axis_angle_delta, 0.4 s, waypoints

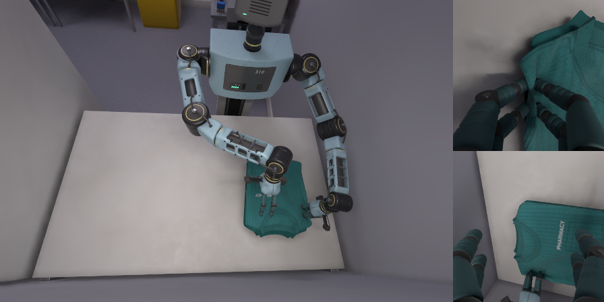R 569 59 251, 26 0 -96, -96 0 -26, 112, tips 19 -66 131, 19 66 131, -19 66 131, -19 -66 131. L 594 311 61, 0 -11 -99, 0 -99 11, 1, tips 19 12 131, 19 -5 132, -19 -5 131, -19 12 132. Base. Camera 767 -158 1056, -43 9 -90, 1 100 9

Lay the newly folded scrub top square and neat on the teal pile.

right position: 0.1 0.0 0.0; index: 0.0 0.0 0.0; middle: 0.0 0.0 0.0; ring: 0.0 0.1 0.0
left position: 0.0 -1.1 -0.1; rotation: 0.67 0.30 -0.68 0.1; gripper: 0.0; thumb: 0.0 -2.9 -1.8; index: 0.0 4.0 -3.4; middle: 0.0 3.8 -3.3; ring: 0.0 -4.3 -3.2
base: 0.0 0.0 0.0
